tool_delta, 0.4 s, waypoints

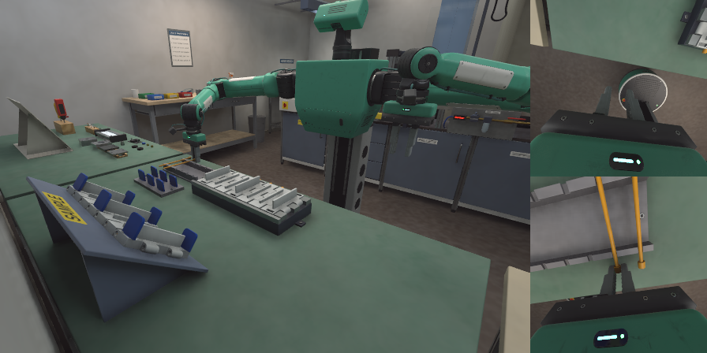R -311 381 1139, 0 100 0, -74 0 67, 11. L 355 199 671, 0 100 0, -76 0 65, 26. Base. Camera 409, 0 38 93, 100 0 0

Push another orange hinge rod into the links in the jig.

R490491481500500500489 L500500500 B500500500
